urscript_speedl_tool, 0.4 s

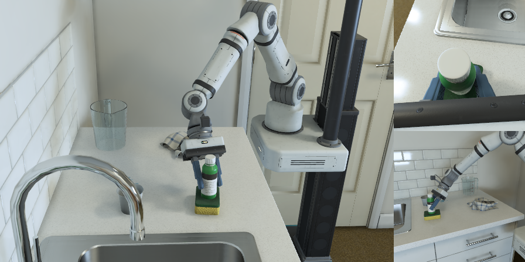R 56 607 997, 21 72 -66, -95 0 -31, 40. Camera 681, 1 42 91, 100 -4 0

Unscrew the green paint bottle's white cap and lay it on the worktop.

speedl(in_tool([-0.002, 0.000, 0.001, 0.00, 0.00, 0.00]), a=5)
rq_move(129)
